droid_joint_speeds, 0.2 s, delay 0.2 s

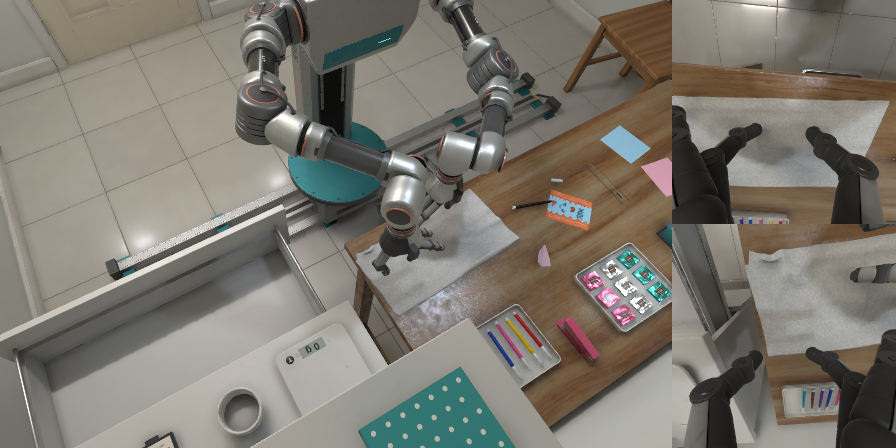R joints 106 30 -109 75 102 -77 -48, 734 -261 867, 12 2 -99, -2 100 2, 50, tips 0 -34 145, 23 103 129, 0 33 147, -23 103 129. L joints 79 -4 -64 50 -118 100 139, 634 -66 806, 5 -1 -100, -1 100 -1, 50, tips 0 35 145, 23 -103 129, 0 -33 147, -23 -102 129. Torso joints 528. Base. Camera 1056 -612 1857, -43 24 -87, 48 88 1

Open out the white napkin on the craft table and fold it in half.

[0.01, 0.01, 0.00, 0.02, 0.00, 0.00, 0.00, 0.60, 0.000, 0.000, 0.000, 0.000, 0.000, 0.000, 0.000, 0.000, 0.000, 0.000, 0.000, 0.000, -0.01, -0.26, -0.06, -0.40, -0.11, -0.17, -0.08, 0.60, 0.000, 0.000, 0.000, 0.000, 0.000, 0.000, 0.000, 0.000, 0.000, 0.000, 0.000, 0.000, 0.000, 0.000, 0.000, 0.00]
